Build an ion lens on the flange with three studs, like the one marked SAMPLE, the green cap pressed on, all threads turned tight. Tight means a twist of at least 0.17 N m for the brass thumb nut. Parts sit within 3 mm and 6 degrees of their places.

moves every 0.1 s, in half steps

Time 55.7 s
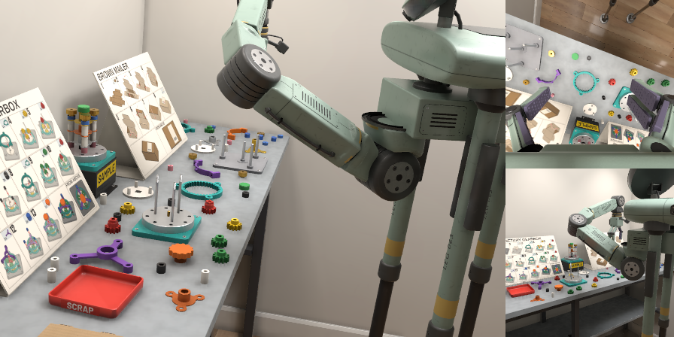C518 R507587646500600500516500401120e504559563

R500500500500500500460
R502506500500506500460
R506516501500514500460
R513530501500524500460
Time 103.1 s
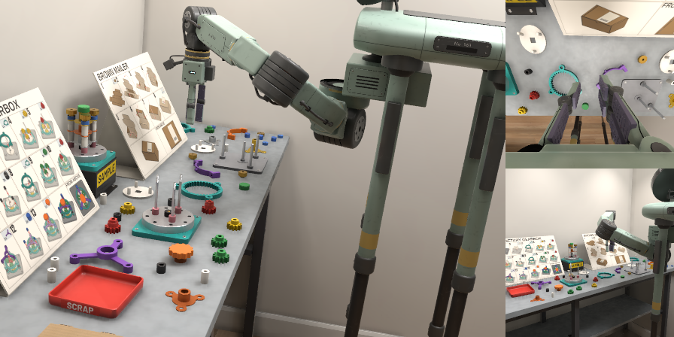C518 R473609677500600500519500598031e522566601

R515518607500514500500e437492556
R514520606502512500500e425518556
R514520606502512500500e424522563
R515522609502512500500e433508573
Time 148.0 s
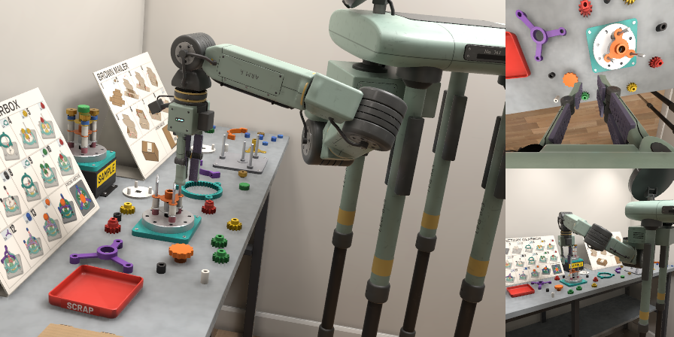C518 R478613565500600501532499595025e560568538

R537542409498466500500
R537546409500466500500
R535550412500466500500
R535554412498464500500
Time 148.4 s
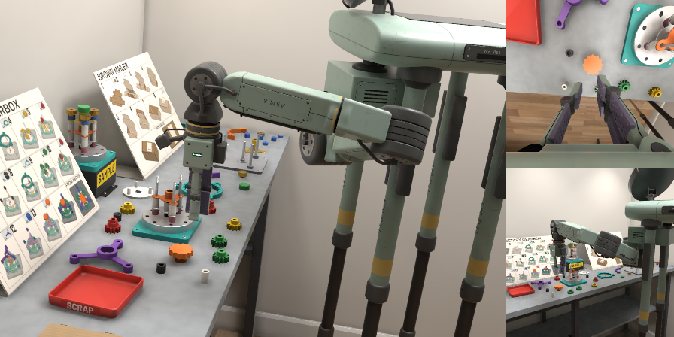C518 R485623546500600501507499600025e573574537

R534554418498466500500
R530556427498466499500
R523556441498468499500
R514546462498474500500
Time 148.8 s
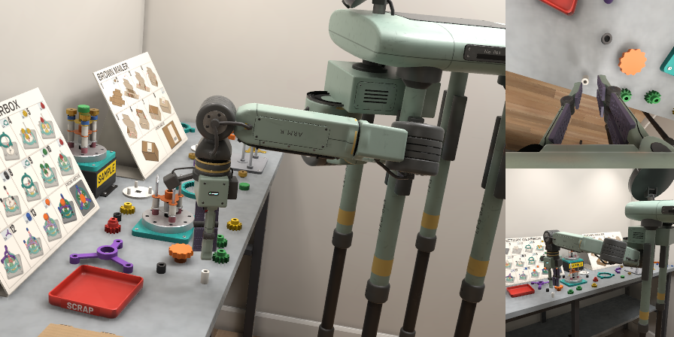C518 R491634532500600500485500599025e581579538

R508532480500484500500
R503516493500492500500
hold
hold
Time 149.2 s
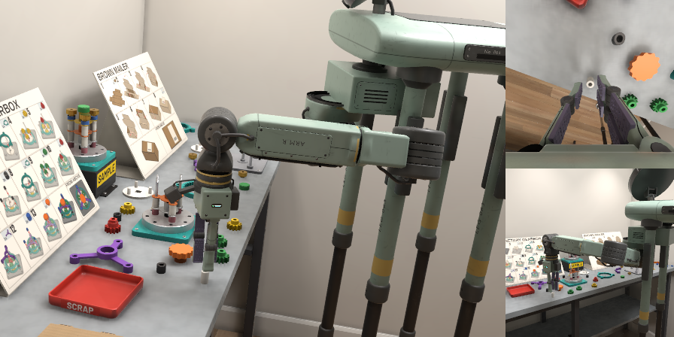C518 R492639530500600500477500597025e582581537

hold
R500514500
R500528500
R500530500
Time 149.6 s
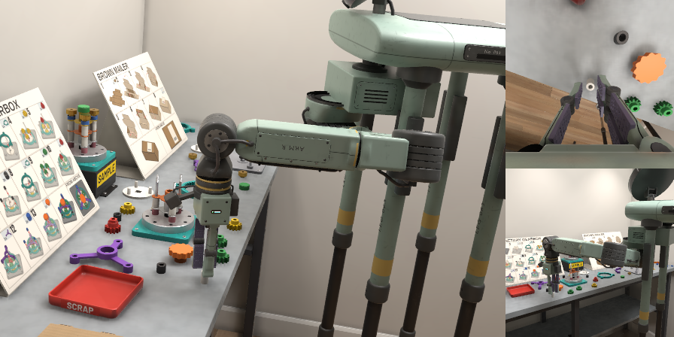C518 R492642530500600500477500597025e582582537

R500522500498500500484
R500514502
R500506500500500500500
hold
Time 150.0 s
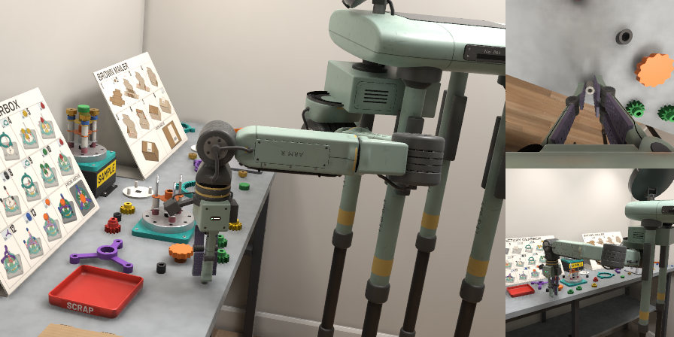C518 R492645530500600500477500597013e582584537

R500500500
hold
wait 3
R500480500
R499458502
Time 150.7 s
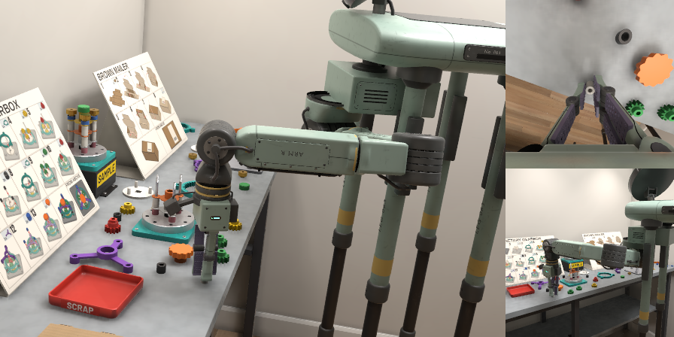C518 R492643530500600500477500597013e582583537

R497432513
R494416526500498500500
R487410542500496500500
R481416560500496500500
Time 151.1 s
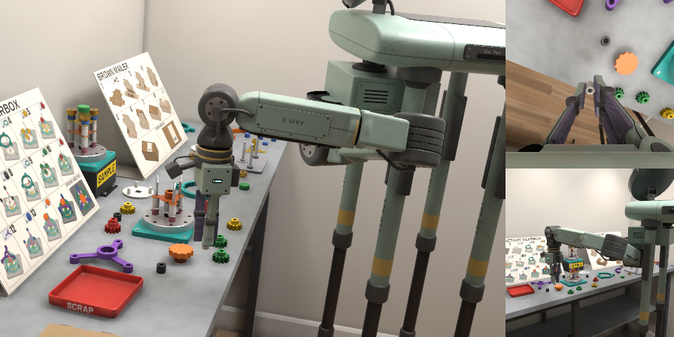C518 R490626535500600499475501597013e580574539

R478436575502496500500
R473446588502496500500
R472460593502496500500e455492494
R471470597502496500500e448500489
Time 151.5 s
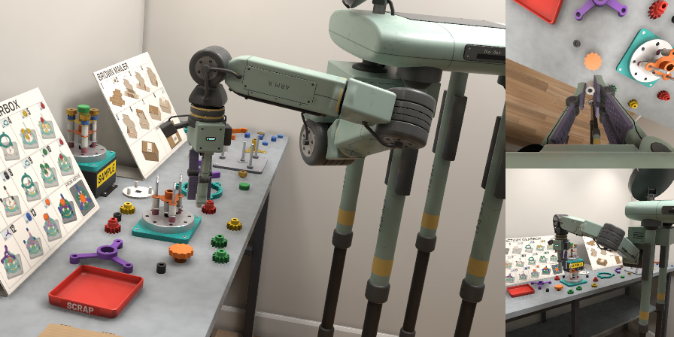C518 R485614553500600499473501596013e573567540

R471482599502494500500e442504489
R470486603500494500500e432500491
R470492601e434490499
R470496601502496500500e426492501
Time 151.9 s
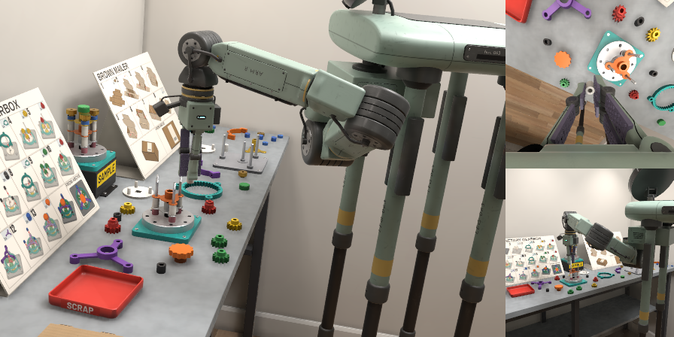C518 R480611572500600499469501595013e560566539

R473502595e424502499
R475510580502496501500e435500503
R482514557e454496506
R491516533500498500500e474498504
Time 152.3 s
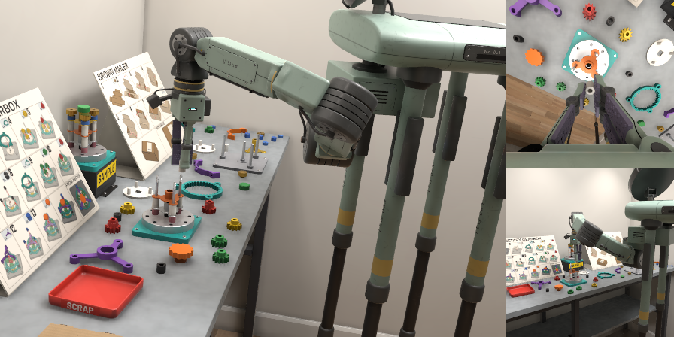C518 R474612591500600500467500594013e546565539

R497510513
hold
hold
hold
R500506500
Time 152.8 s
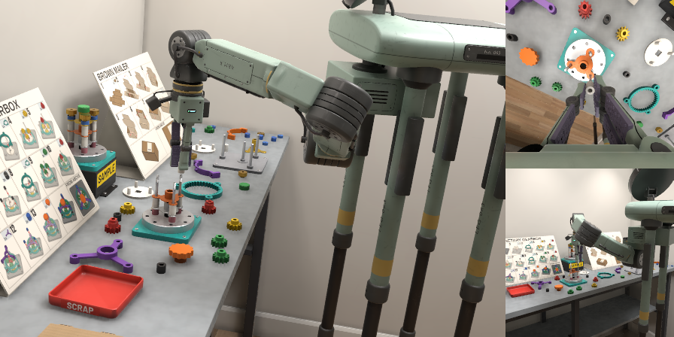C518 R473614594500600500466500594013e544565540

R500510500
R500514500
R500520500
R500536500
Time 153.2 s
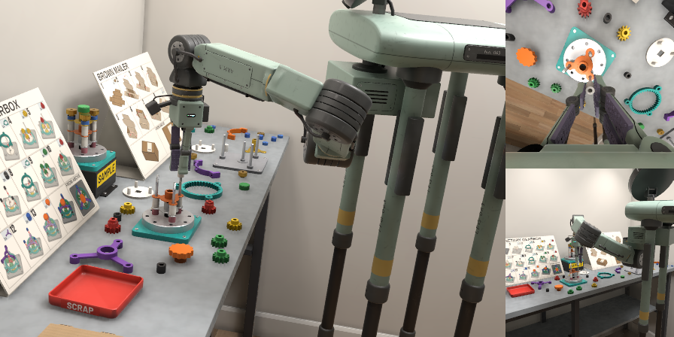C518 R473617594500600500466500594013e544566539

R500548500
R500546500
R500536500500500502510
R500518500500498502507
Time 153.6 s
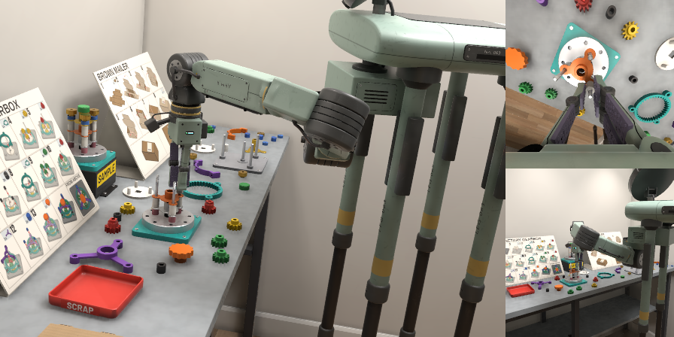C518 R473626594500600500466500594014e544570538

R500506500
hold
hold
hold
R500480500
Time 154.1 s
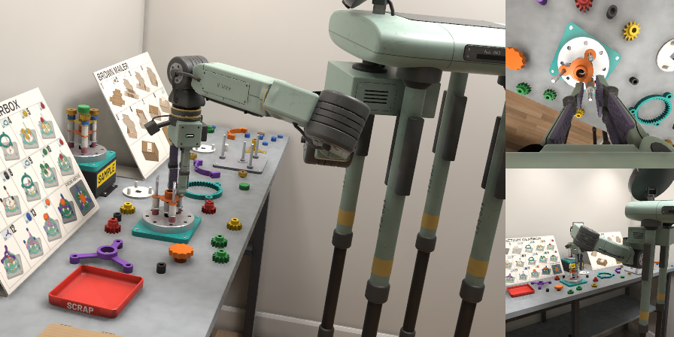C518 R473627594500600500465500594020e544570538

R500456500
R500428500
R499412502
R486418518500492498500e475468518
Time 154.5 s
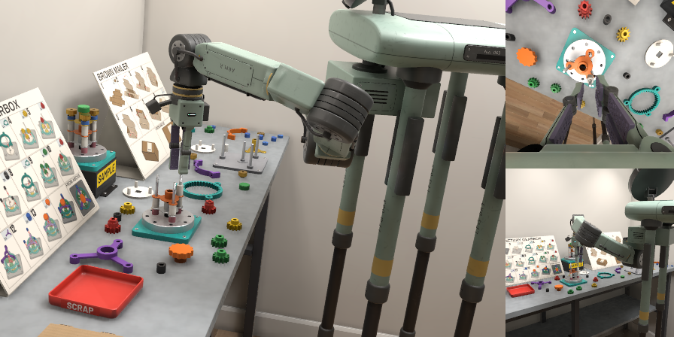C518 R473613594499600500465500594020e545565540

R472440537500482498505e442484517
R450466561500474500500e411498523
R438488578500470500500e397496532
R431508586500468500500e390502540
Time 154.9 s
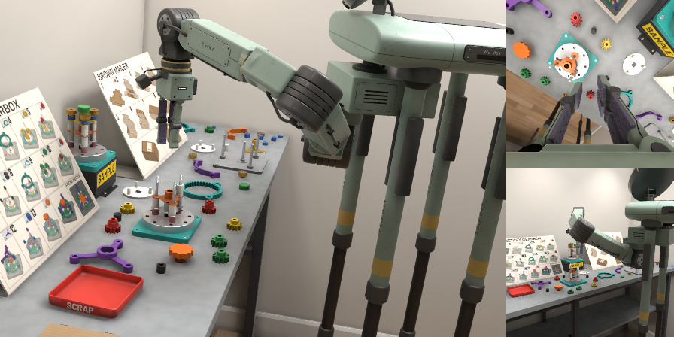C518 R466604603500600500452500588025e528562545

R433518585500468500500e397506544
R436528578500468502500e410508545
R446532568500470502500e420524537
R462532548500476502500e442528524
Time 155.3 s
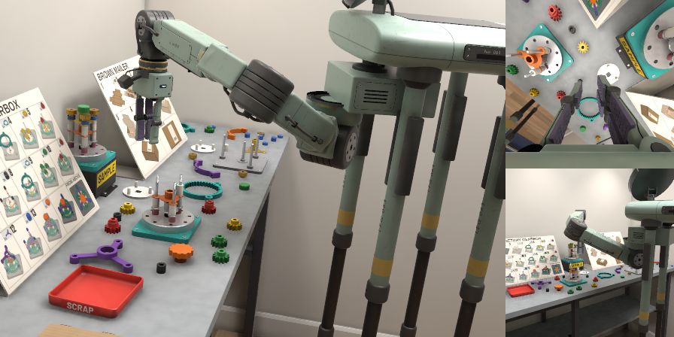C518 R452608620500600499433501574025e508565555

R479528523500484502500
R492516508
hold
hold
